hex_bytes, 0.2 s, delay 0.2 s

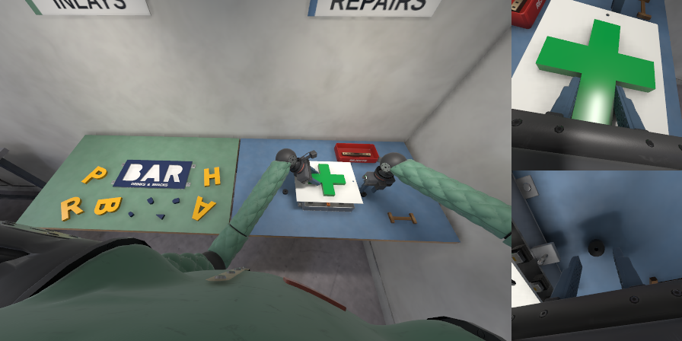R 537 804 452, 0 100 0, 100 0 -5, 46. L 280 746 483, 76 65 -3, -4 0 -100, 48. Base. Camera 858, -1 82 58, 100 1 0

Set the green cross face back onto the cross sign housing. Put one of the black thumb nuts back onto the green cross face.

8017FA7FD80080080095C7D580582F800800800ADD800800800
